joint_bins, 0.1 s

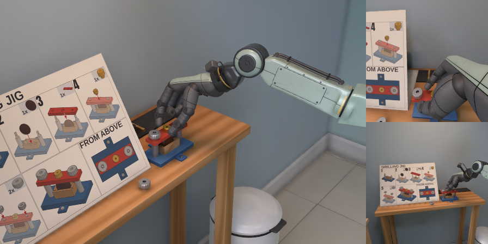R joints 49 1 103 12 -55 36, 510 -372 96, 58 16 -80, 25 -97 0, 17, tips 19 31 149, 20 81 150, 8 52 89, -13 49 80. Torso joints 712. Base. Camera 945 727 801, -34 -79 -51, -92 40 0

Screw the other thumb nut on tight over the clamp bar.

114 125 134 105 125 155 46 128 128 128 128 128 128 128 128 128 128 128 128 128 128 128 128
